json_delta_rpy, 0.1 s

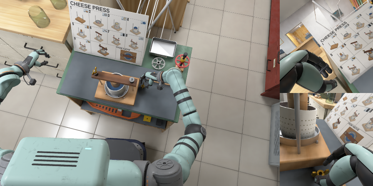R 493 -149 43, -37 40 -84, 73 69 0, 15, tips 13 20 105, 13 59 105, 5 36 62. L 537 331 204, 37 -28 -89, -89 17 -42, 15, tips 13 -25 104, 18 -53 105, 4 -53 105. Base. Camera 132 -151 1069, 29 2 -96, 6 -100 0

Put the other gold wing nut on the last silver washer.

{"right": {"position": {"x": 0.0, "y": 0.1, "z": -5.1}, "grip": 0.11, "thumb": {"thumb_x": -0.1, "thumb_y": 3.1, "thumb_z": 0.0}, "index": {"index_x": 0.1, "index_y": -2.6, "index_z": 0.0}}}
